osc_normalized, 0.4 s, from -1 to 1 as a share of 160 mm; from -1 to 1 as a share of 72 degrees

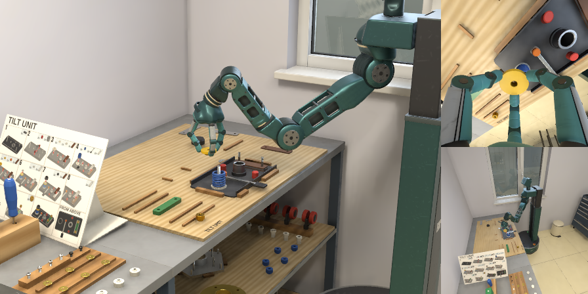R 481 348 918, 0 0 -100, -96 -26 0, 43, tips 0 -31 152, 26 15 152, -25 14 152. Base. Camera -613 2077 1629, 49 -81 -33, -85 -52 0

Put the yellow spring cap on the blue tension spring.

[-0.225, 0.149, -0.072, 0.004, 0.000, 0.060, 0.61, 0.000, 0.000, 0.000, 0.000, 0.000, 0.000, 0.000, 0.000, 0.000, 0.000, 0.000, 0.000]
